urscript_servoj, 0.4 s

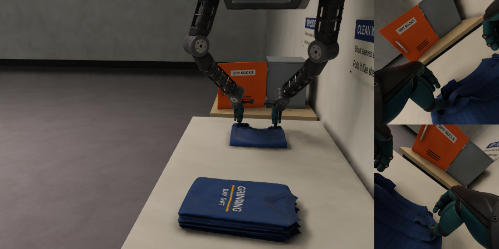R joints 8 1 -62 46 -59 -25 90, 361 43 848, 14 5 -99, 91 39 15, 28, tips 15 25 124, 21 68 125, 4 68 126, -13 69 122. L joints -20 15 -30 73 -66 -36 104, 295 222 851, 14 5 -99, -94 -31 -15, 28, tips 15 -25 125, 21 -68 126, 4 -68 126, -12 -69 121. Torso joints 721. Base. Camera -1634 -548 1419, 83 48 -27, 50 -87 0
servoj([0.1394, 0.0099, -1.0836, 0.8101, -1.0239, -0.4315, 1.5732]) # right
rq_move(180) # right
set_thumb([0.015, 0.025, 0.124]) # right
set_index([0.021, 0.068, 0.125]) # right
set_middle([0.004, 0.068, 0.126]) # right
set_ring([-0.013, 0.069, 0.122]) # right
servoj([-0.3438, 0.2651, -0.5273, 1.2656, -1.1440, -0.6209, 1.8154]) # left
rq_move(180) # left
set_thumb([0.015, -0.025, 0.125]) # left
set_index([0.021, -0.068, 0.126]) # left
set_middle([0.004, -0.068, 0.126]) # left
set_ring([-0.012, -0.069, 0.121]) # left
set_torso([0.721])
set_base([0.000, 0.000, 0.0000])

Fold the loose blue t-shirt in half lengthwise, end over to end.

servoj([0.1106, 0.1437, -1.1483, 1.0807, -0.6326, -0.5079, 1.1802]) # right
rq_move(215) # right
set_thumb([0.015, 0.032, 0.124]) # right
set_index([0.021, 0.061, 0.125]) # right
set_middle([0.004, 0.062, 0.126]) # right
set_ring([-0.013, 0.060, 0.122]) # right
servoj([-0.4221, 0.3268, -0.5465, 1.4421, -0.9541, -0.6324, 1.5833]) # left
rq_move(221) # left
set_thumb([0.015, -0.034, 0.124]) # left
set_index([0.021, -0.060, 0.125]) # left
set_middle([0.004, -0.062, 0.126]) # left
set_ring([-0.012, -0.059, 0.122]) # left
